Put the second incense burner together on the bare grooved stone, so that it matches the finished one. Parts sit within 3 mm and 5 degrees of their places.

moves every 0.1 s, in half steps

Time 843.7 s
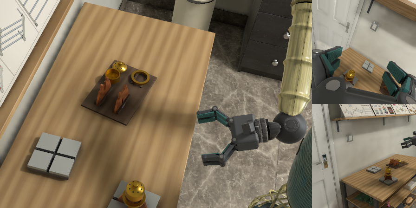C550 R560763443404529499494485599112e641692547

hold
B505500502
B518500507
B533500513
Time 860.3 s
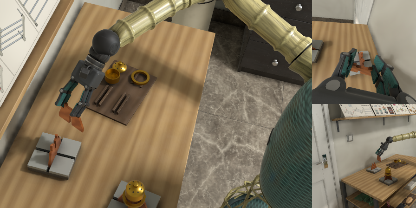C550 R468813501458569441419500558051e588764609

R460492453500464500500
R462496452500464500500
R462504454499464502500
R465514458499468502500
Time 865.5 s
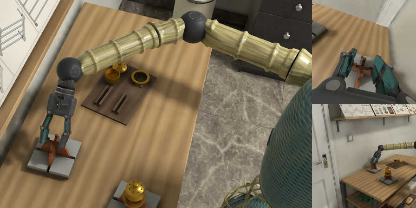C550 R457839487483568428403500523051e570799589

hold
hold
hold
R505496505501502502500
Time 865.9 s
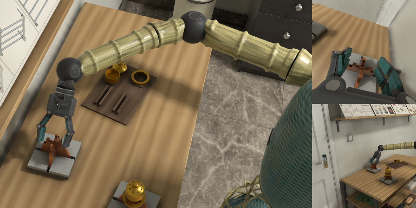C550 R457839487483568428403501523074e570799589

R515484517500510500500
R527476536500518500503
R538480556500526500500
R550494569500532500505
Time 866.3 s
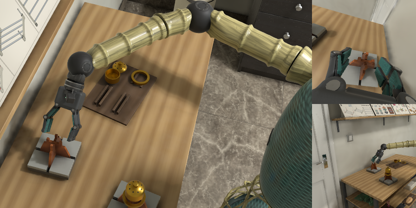C550 R463836494473568432407500536077e577793601

R553500572500534500500
R553502572500534500500
R553504572501534498500
R556506574501534498505e566412550
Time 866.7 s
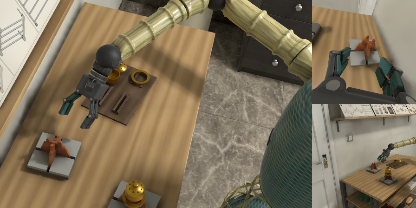C550 R474836511456568442420500560079e592779618

R556506574499536498500
R553506572499536498500
R553506571501534498500
R552506569501534498504e555430518
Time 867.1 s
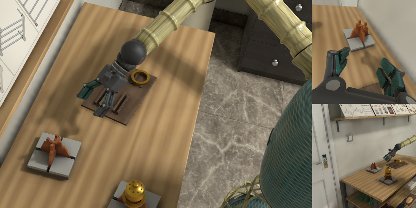C550 R486838527442568455439500579084e606757625

R553506571501534498500e557472532
R553508572501536498500e558506546
R554510574501536498500e560526552
R551508573501536498505
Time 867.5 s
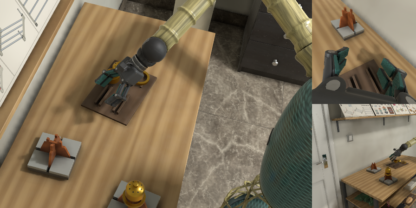C550 R498839543433569472462500593088e620757634

R551508573501536498500
R552506575500538500500
R554508574500538500500
R554508574501538498504
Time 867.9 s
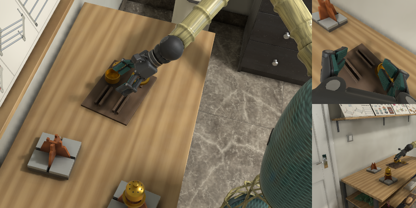C550 R510841559428569491489501599093e633763644

R552508575501536498500
R552510575501536498500
R551514573501536498500
R547516564501534498503
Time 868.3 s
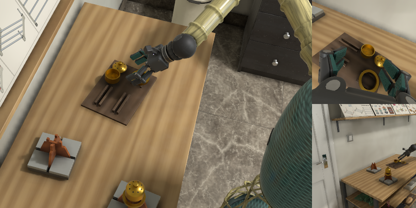C550 R522843576429569511516501599097e644766649

R534518549501524498500
R521518532501516498500
R509512516
hold
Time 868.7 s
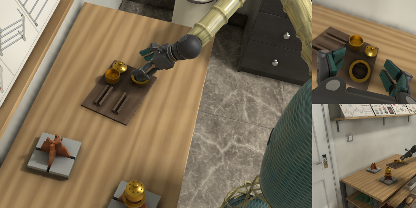C550 R527846583431570520528500596100e649768651

hold
R499504498500502500492
R499522498
R498542501e488528501
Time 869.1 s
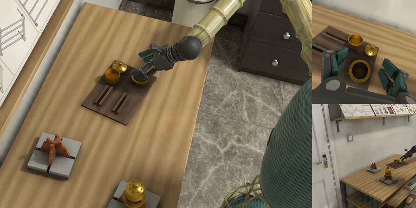C550 R527848583431570520529500596092e648769651

R498546501e488530501
R500540500e490524501
R499524498e494514502
R499510498e496506499
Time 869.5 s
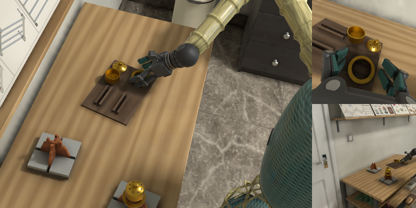C550 R527857583431570521529500596092e645774651

R500502500502500499497e501502502
hold
R500500500500500500500
R499500498500500500469
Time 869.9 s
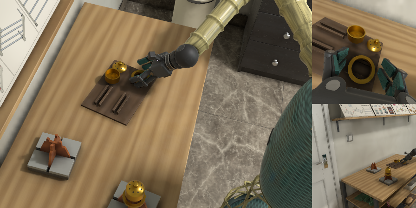C550 R527857583431570521529500596089e645775651

hold
hold
hold
R500498500
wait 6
R501498498
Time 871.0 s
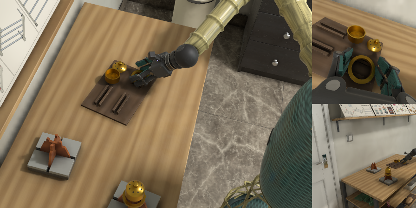C550 R527857583431570521529499596070e645775651

hold
hold
hold
R490476486500498500500
R477456471500496500500
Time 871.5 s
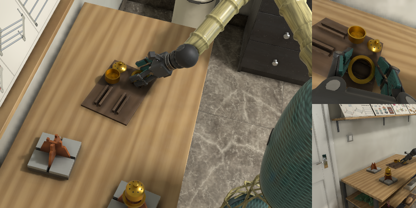C550 R526855582431570520528500596070e644774651

R463452448500492500500
R449458429500490500500
R443466420500490500500
R440470419500488500500
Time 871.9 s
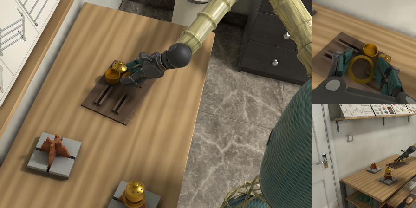C550 R516846568430570516522500598070e631766644

R440472419500488500500
R440476417501488502500
R440478417501486502500
R440480417500486500500e432492450
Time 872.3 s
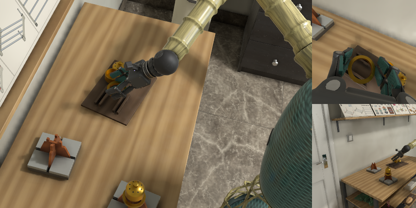C550 R504842552429570511514499599070e615762633

R442480417498488501500
R440480417498488501500
R440478417501488502500
R440478417501488502500
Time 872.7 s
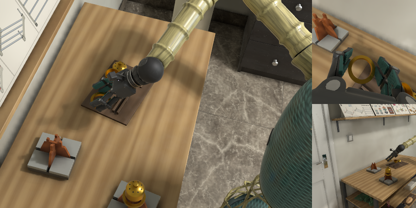C550 R489837532429570503504499600070e600759620

R440478417499488502500
R440480419500488500500
R440480419500486500500
R440480417501488502500
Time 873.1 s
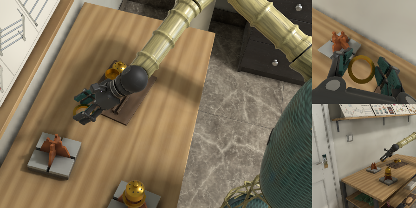C550 R475833514429570496494499600070e588758606

R440484417499488502500e452510439
R440488419499488502500e454514438
R441492423501488502500e455514436
R447498429500490500500
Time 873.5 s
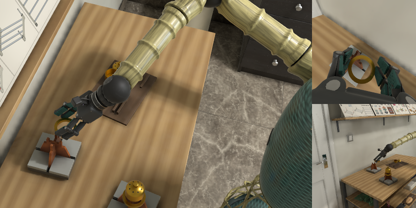C550 R462830496429570490485499599070e577760591

R461508449500492500500
R477514469499494502500
R491510490
R498504499
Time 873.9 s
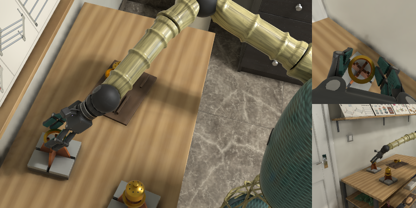C550 R456833487429570486481500598070e572763584

hold
hold
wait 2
R502500501
hold
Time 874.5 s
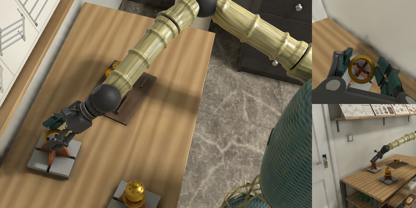C550 R456833487429569486481500598070e572763584

hold
hold
R498500501
R495502504499500498500
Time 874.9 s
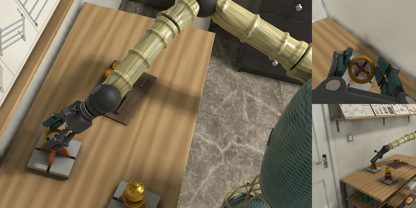C550 R456833488430570486481500598070e572763584

R495506504
R498508501
R500508500
R500508500
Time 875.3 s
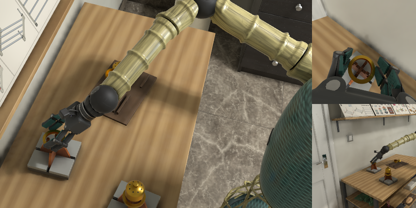C550 R455835488430570486481500598070e572764584

R500510500
R500510500
R502508499
R502508499
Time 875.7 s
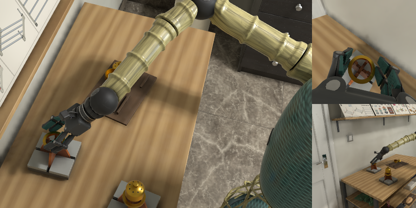C550 R455837488430570486481500598070e572766584

R500510500
R500510500
R500510500
R502508499
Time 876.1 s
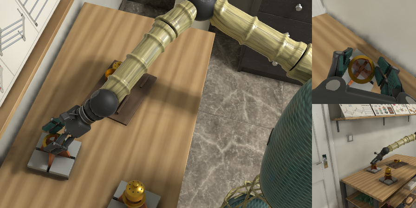C550 R455840488430570486481500598070e571767584

R502508499
R500510500
R500508500
hold
R500500500
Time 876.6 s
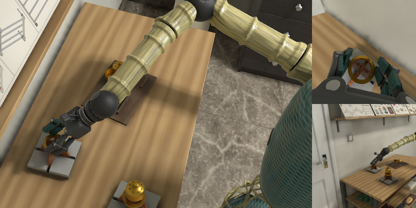C550 R455841488430570486481500598070e571768584

hold
hold
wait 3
R500500500500500500524
hold
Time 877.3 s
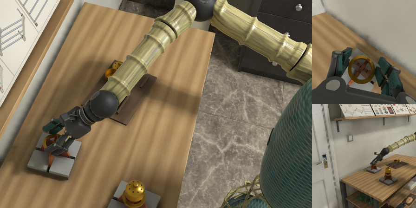C550 R455841488430570486481500598082e571768584

R500500500
hold
R501492502
R505470509
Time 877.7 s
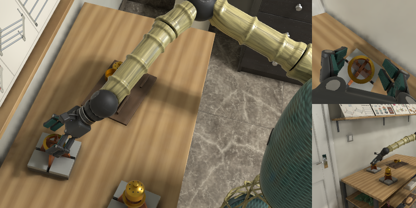C550 R455840489430570486481500598094e571767584

R513452523
R526450551
R537462575
R543478588498500501500
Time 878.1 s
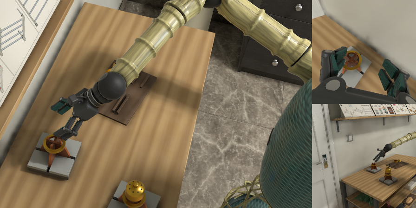C550 R462830501430570486481500598094e578761593

R544488592
R545496594500500500500
R546500591500500500503
R546506591
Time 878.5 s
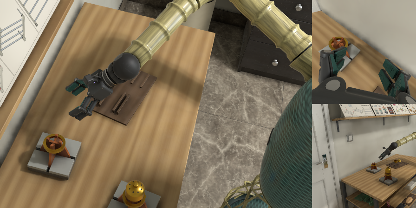C550 R472829521429569486481501598097e591759611

R544506592e565506571
R544506592e567508569
R546508591500500500500e569506564
R546508591e573506561
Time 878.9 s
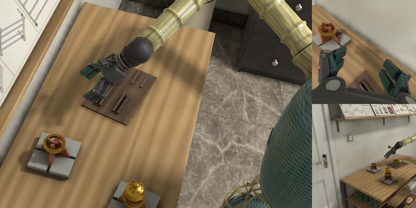C550 R482831542429569486481501598097e607760626

R543510590502500499500e572508557
R543510590
R543514590500500500503
R543520590
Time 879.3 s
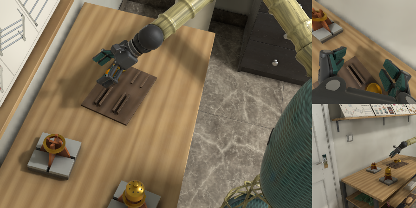C550 R492834562428568486481500598100e623762638

R542524586
R538532579
R530536564
R519538540500500500500
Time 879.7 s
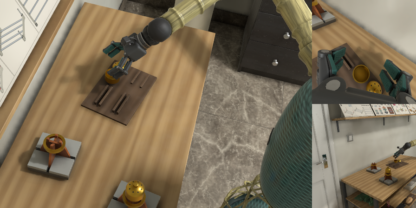C550 R499841578428568486481500598100e637766646

R509532518
R504518505
hold
hold
hold
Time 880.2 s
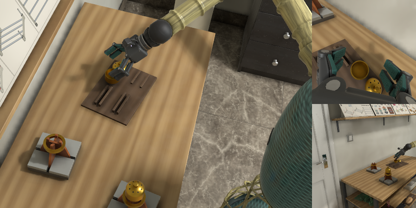C550 R500844579428568486481500598100e638769648

hold
hold
R499498498e501508502
R499500496
hold
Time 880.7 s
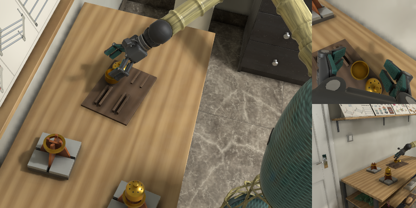C550 R500844579428568486481500598100e638770648

hold
hold
R501520498502500501480
R501540498502500501478
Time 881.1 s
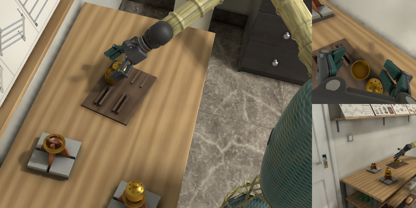C550 R500847579428568487481499598096e638771648

R500546500
R500536500500500500488
R501522498
R500508500
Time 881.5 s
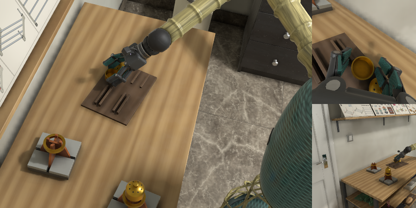C550 R500854579428568487481499598076e636775648

R500502500
R500500500500500500468
hold
hold
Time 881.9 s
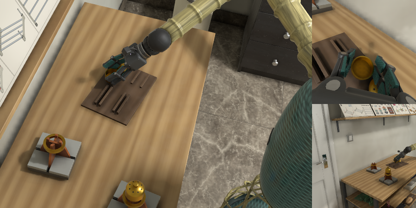C550 R500854579428568487481499598057e637775648

hold
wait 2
R493478483
R484454463
R470446438500498500500
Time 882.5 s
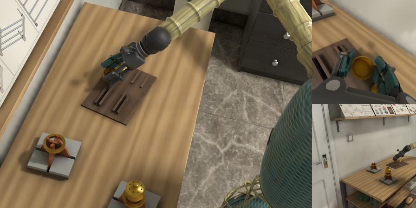C550 R497848574428568486481500598057e634773647

R461452418
R456460408500498500500
R456462406e430482455
R455466405500498500500e426486450
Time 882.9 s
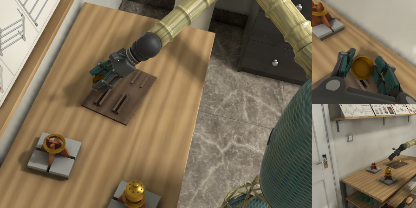C550 R488840554429568485479500598057e619767638

R452470403500496500500
R455472405
R455472405501498502500
R454472403501498502500
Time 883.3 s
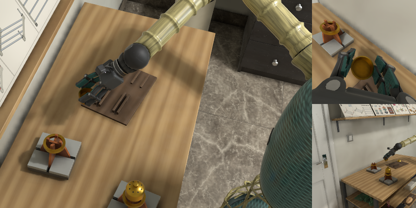C550 R477834533429568484477499597057e603763624

R454472403500498500500
R455474405500496500500e437492430
R455474405e439496428
R454478403501498502500
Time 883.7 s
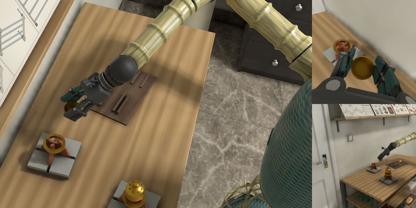C550 R467828511429569482475499597057e589760608

R454478403501498502500
R455484405
R458492414500498500500
R470506438
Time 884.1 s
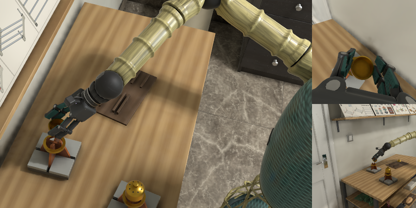C550 R457826491430569482474499597057e577759591

R483512461499498502500
R492508486
R499502496
hold
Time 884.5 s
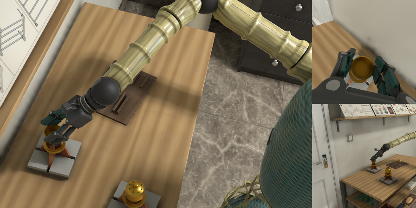C550 R456828488429568481473499596057e574761586

hold
hold
hold
R501500502
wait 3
